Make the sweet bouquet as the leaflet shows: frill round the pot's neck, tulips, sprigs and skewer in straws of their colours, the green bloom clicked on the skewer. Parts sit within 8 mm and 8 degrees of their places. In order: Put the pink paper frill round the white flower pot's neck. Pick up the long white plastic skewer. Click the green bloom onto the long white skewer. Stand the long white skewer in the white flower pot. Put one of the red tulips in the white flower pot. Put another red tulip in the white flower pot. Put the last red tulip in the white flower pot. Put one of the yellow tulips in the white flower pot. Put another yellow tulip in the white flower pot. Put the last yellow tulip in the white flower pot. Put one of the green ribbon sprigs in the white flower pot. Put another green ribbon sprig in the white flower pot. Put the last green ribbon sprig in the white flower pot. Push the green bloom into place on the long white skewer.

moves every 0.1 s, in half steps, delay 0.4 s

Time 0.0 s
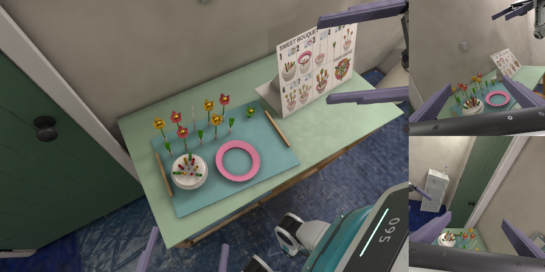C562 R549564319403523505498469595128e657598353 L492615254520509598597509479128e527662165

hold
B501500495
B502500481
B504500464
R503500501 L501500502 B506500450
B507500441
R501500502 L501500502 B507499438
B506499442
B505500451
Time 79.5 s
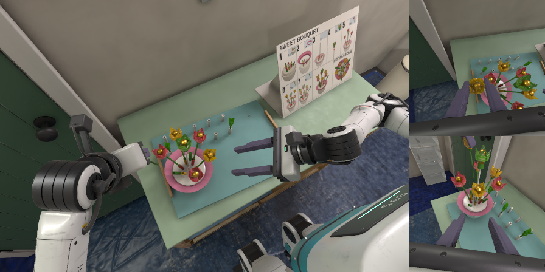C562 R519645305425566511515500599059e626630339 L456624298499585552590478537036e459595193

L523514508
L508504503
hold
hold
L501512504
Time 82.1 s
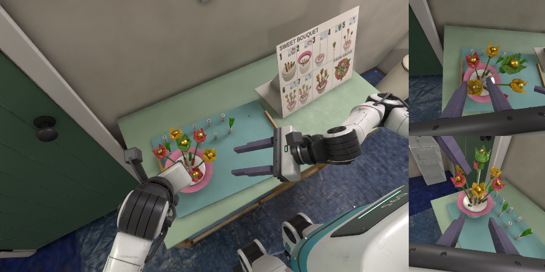C562 R519645305425566511515500599059e626630339 L474638295497584554583473548047e461593187

L452522498511530506500
L451534502513532506500
L454534503513532506500
L457534506514532507500
L465536510514534507500
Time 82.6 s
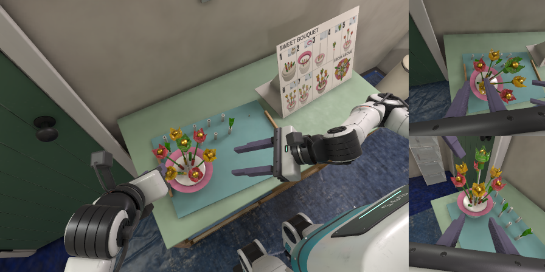C562 R519645305425565511515500599059e626630339 L466630292503582558589472536035e465587179

L472536516514534507500
L478534520514532507500
L484534524513532506500
L489536526513532506500
L496536532512532508500
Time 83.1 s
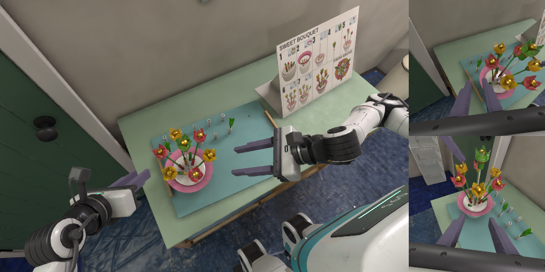C562 R519645305425566511515500599059e626630339 L454641294519574565597475499027e465587178

L502534536512532508500
L507534540513532506500
L513536542513532506500e487536565
L517536549514532507500e492538570
L521534552514532507500
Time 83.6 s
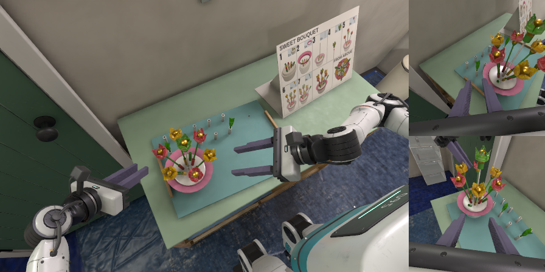C562 R519645305425566511515500599059e626630339 L451650302536567565593483466027e460597189

L525536552511532506500
L525532552511530506500
L521526541509524505500
L513518527506516504500
L507508512
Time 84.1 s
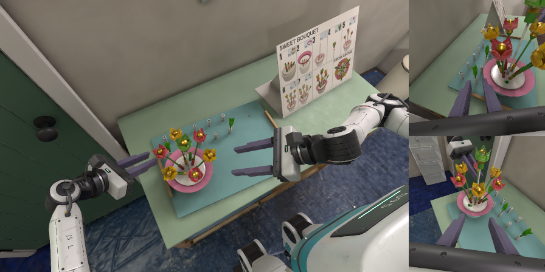C562 R519645305425566511515500599059e625630339 L455660315553561559578493437027e457609208

L501504504
hold
hold
L507508508
L517518515
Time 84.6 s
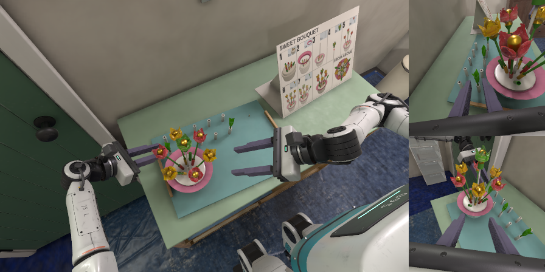C562 R519645305425566511515500599059e625630339 L459665323560560553566500425027e459615225

L523522519
L523522521502500499497
L520520518
L517516515501500502500
L510510509499500503497
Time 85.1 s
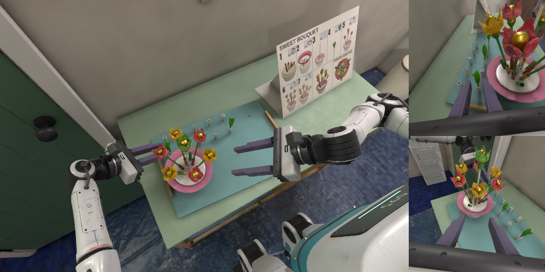C562 R519645305425566511515500599059e626630339 L461667324560560553567500425027e460616225

L503502503500500500500
hold
L500500500500500500497
hold
L500500500500500500497
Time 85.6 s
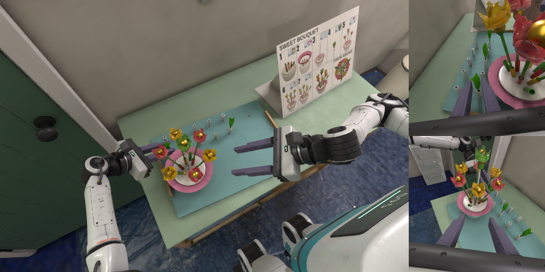C562 R519645305425566511515500599059e625630339 L466672329560560553566500425023e461619228

hold
L500500500500500500497
hold
L498500501500500500497
hold
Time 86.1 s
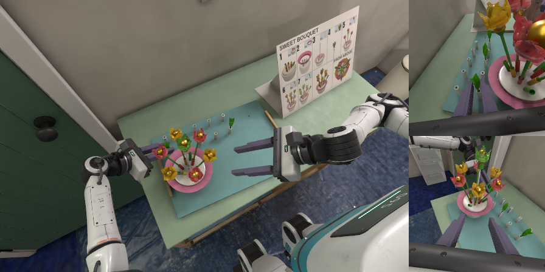C562 R519645305425566511515500599059e625630339 L466672329560560553566500425017e461619228

L498496501
L498478501
L498452501
L497424499499498498500
L496408495500496496500
L484422487499486492500
L474442478497474486497
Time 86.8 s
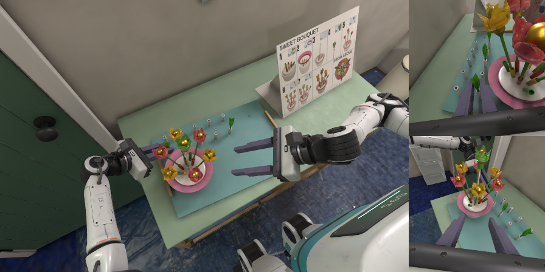C562 R519645305425566511515500599059e626630339 L466672329560560553566500425015e461618227

L468454474497470482500
L467460472497470482500
L470464473497470482500
L472466474498470484500
L476472473498470484500
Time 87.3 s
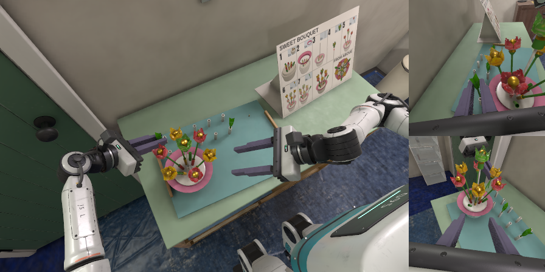C562 R519645305425566511515500599059e626630339 L463652327558558558572497431015e457611219

L479476474497470482500
L483480473497470482500
L486484471498470484500
L491486471498470484500
L495492472497470482500
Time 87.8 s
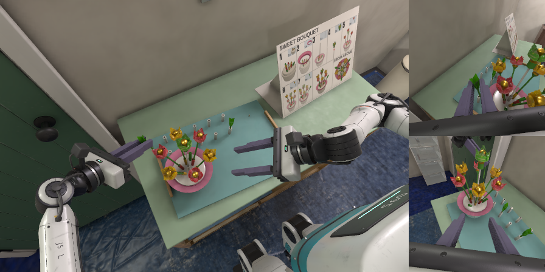C562 R519645305425566511515500599059e626630339 L455641319547551572588482456015e457605202

L500496472497470482500
L501500471498470484500
L505504470498470484500
L510508470498470484500
L513512469495470483500
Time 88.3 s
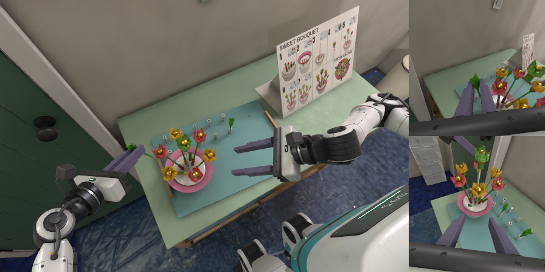C562 R519645305425566511515500599059e626630339 L451636311530546583592464486015e461595187

L516516470495470483500
L522524474498472484500
L527532481499474486500
L527536491499484492500
L524536501499494496500
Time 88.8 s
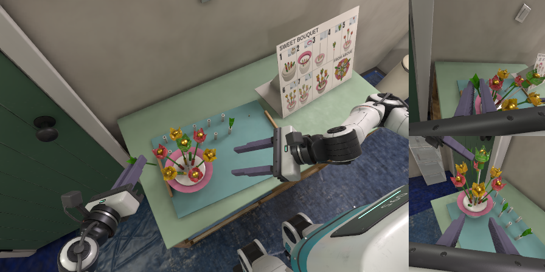C562 R519645305425566511515500599059e626630339 L453638302512545588585449515014e467583175

L515520505
L505506502
hold
hold
L505510502497502503500
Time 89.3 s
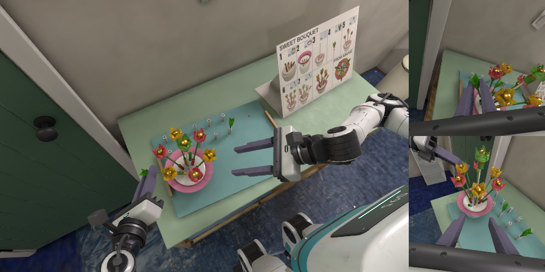C562 R519645305425566511515500599059e626630339 L459646298499546589575441531014e469581172

L513520506496502506500
L516522507497500503500
L513518506
L510518504
L513520506
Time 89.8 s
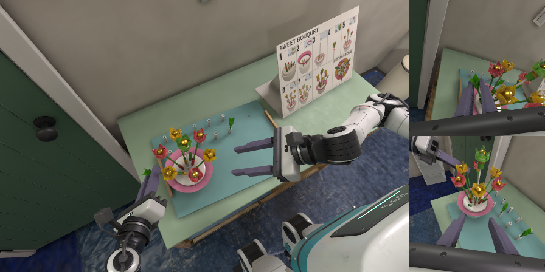C562 R519645305425566511515500599059e625630339 L461649299499547588576443531014e469581173

L514522507
L516524507
hold
L503504501
hold
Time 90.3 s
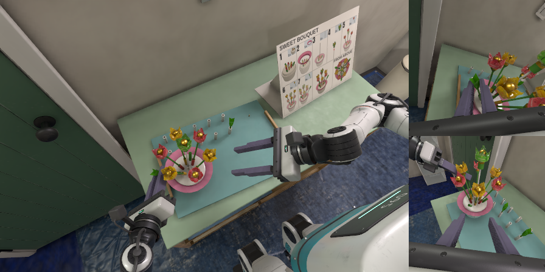C562 R519645305425566511515500599059e625630339 L465654301499548588576444532014e466583176

hold
L502500499500500500512
hold
hold
hold
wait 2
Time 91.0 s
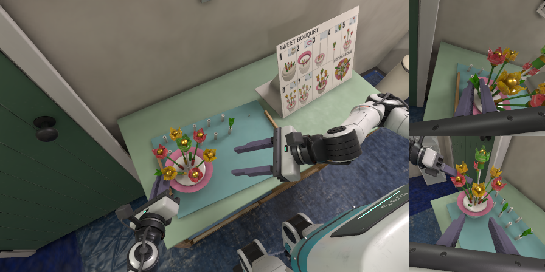C562 R519645305425566511515500599059e625630339 L466656302499548588576444532014e465586178

R493506509501500497472 L498494490
R484516526500502496500 L499484470
R478520537498504494500 L499480460501502502534
R477522539498504494500 L499488460500506506500
R474522538500504494500 L502496462501508508500
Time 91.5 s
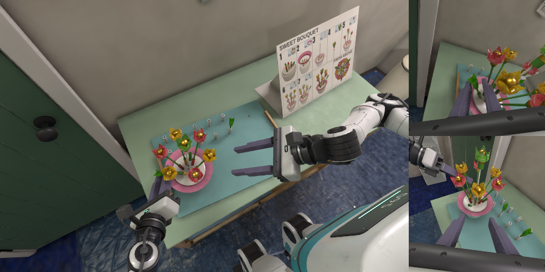C562 R519646305426566511515500599059e626630339 L467656301499548588576444532026e465586178

R474520538500504494500 L501498465501508508500
R471526546499504492500 L500502463503512512500
R461536563498506490500 L503512460504520520500
R452542573498506490500 L503518460506524526500
R451542576498506490500 L503520460506524526500
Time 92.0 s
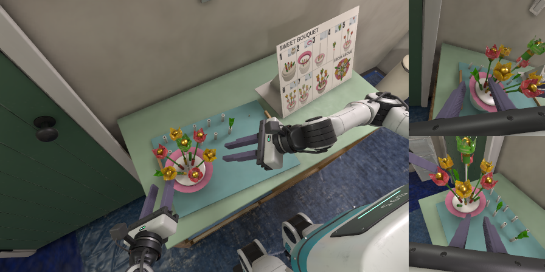C562 R513651315430570513519500598031e624629339 L467653291500547588580447528061e473585167

R460538566498506490500 L505520459503524525500
R470528549499506492500 L505520459504524526500
R481516529 L504520457506524526500
L503520458506524526500
R501500502 L504520457503524525500
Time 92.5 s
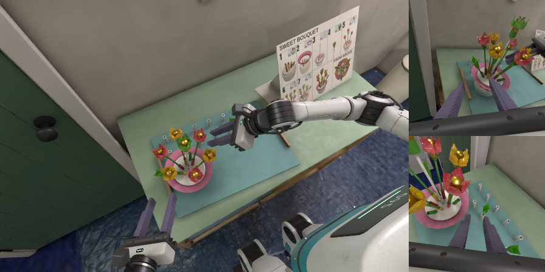C562 R501662333438577515524500597031e616626338 L467657280508544589593465509060e485597155

R500500500500500500500 L505520459503524525500
R500500500 L503518464504522522500
L502514473502516516500
L501510482500510511500
hold
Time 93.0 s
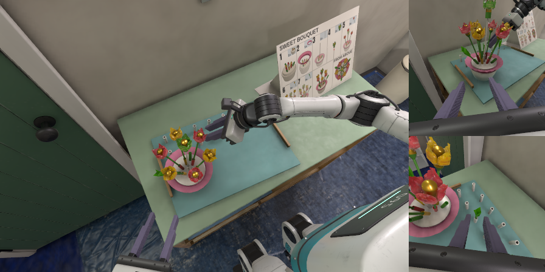C562 R498665339441579516525500597031e611625337 L469663268518543588598489486060e494606150

L499500498500500500500
hold
hold
R493512503
R483524505
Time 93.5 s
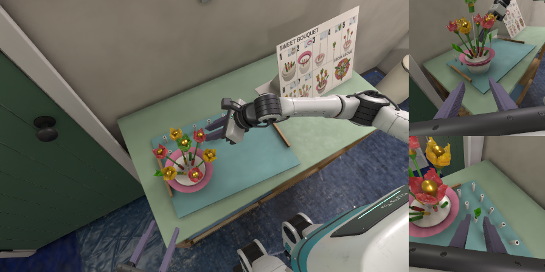C562 R498665339441579515525500597031e611625337 L469665262522544587597500475060e498609149

R478530504
R479530506500500500497
R481526506
R483520505
R490512502502500499497
hold
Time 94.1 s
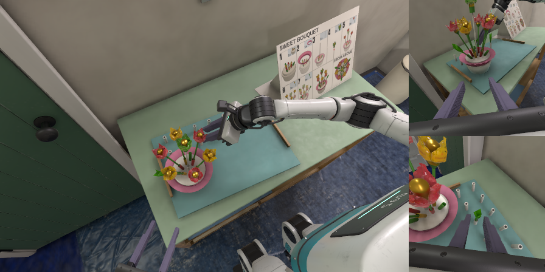C562 R495668339441579515525500597031e609626335 L469665262522544587597500475060e498609149

R500500500500500500497
hold
R501500502500500500497
hold
R500500500501500502497
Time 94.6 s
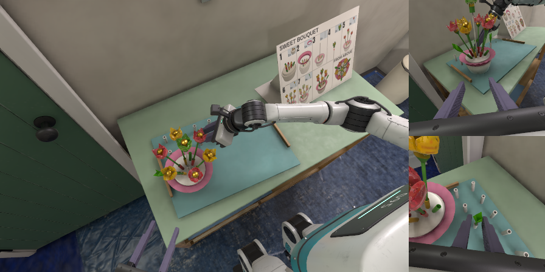C562 R491674340441579516525500597025e606627333 L469665262522544587597500475060e498609149

hold
R500500500500500500497
hold
R500500500500500500497
hold
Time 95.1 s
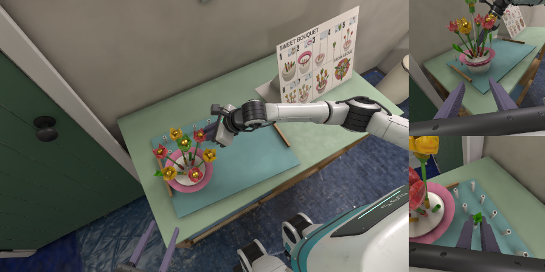C562 R491674340441579516525500597016e606627333 L469665262522544587597500475060e498609149

R500500500
R500496500
R500478500
R500456500
R500430500497500499500
R497414499496498500500
R493420492486494503500
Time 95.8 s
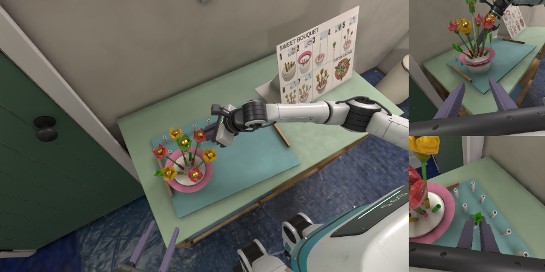C562 R491674340441579516525500597014e606627333 L469665263522544587597500475060e498609149

R488438487476488505500
R487454488473484507500
R487464488471484507500
R487474488469484508500
R488480486469484508500
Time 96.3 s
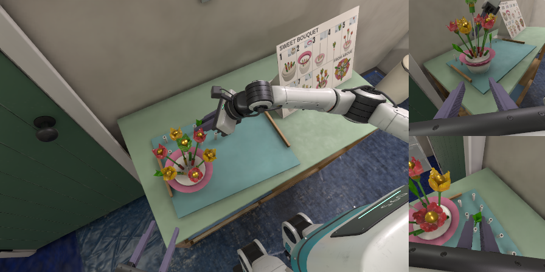C562 R491657340440579513524503597014e604619336 L469665262522544587597500475060e498609149

R488488486471486509500
R488496487471486509500
R488504487471486507500
R488510487474486506500
R492514486481490506500
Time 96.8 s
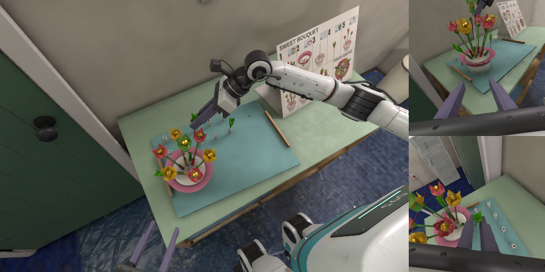C562 R487646336435573478507534594014e601617335 L469665262522544587597500475060e498609149

R495516487489494504500
R497512493
hold
R500502500499500498500
hold
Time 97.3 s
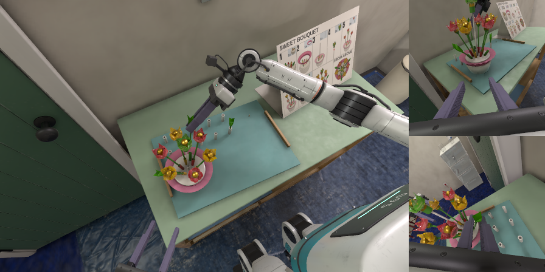C562 R484647332435560453493556582014e595617331 L469665262522544587597500475060e498609149

R500498500500500500500
hold
hold
R500512494
R499522487
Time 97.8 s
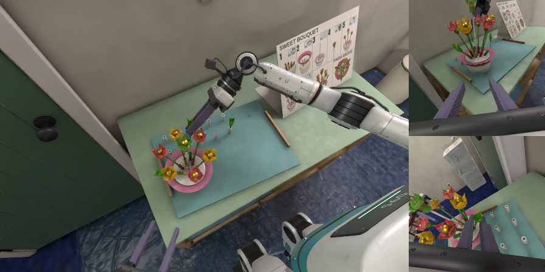C562 R484648331435559451491558581014e594617330 L469665262522544587597500475060e498609149

R500522485
R499518487
R499518487
R499520486
R500524483
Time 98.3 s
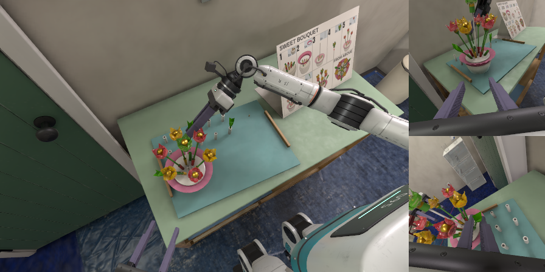C562 R484651330435559451491558581014e594619329 L469665262522544587597500475060e498609149

R500522483
R498514490
hold
hold
R500500500500500500512
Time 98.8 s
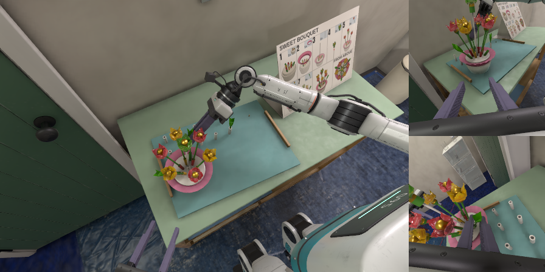C562 R483656326435559451491558581014e596623328 L469665262522544587597500475060e498609149

hold
hold
hold
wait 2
R503498503
R515486511
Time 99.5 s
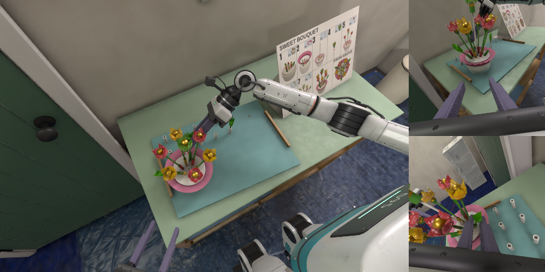C562 R483658324435558451491558581015e596625328 L469665262522544587597500475060e498609149

R533474523502500499506
R555474536510500498500 L501500502
R572480545517504495500
R580494543526506494500
R579508542531506492500
